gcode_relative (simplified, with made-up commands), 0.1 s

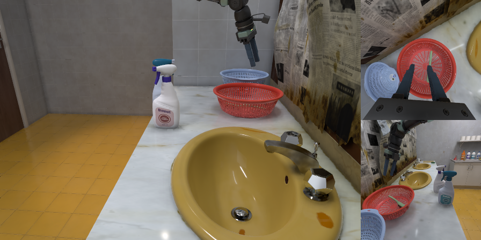R 303 500 1050, 15 35 -93, 25 -92 -30, 34. Camera 940 -419 1224, -72 59 -37, 64 77 -1

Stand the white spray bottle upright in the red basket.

G91 G1 X0.1 Y0.1 Z8.7
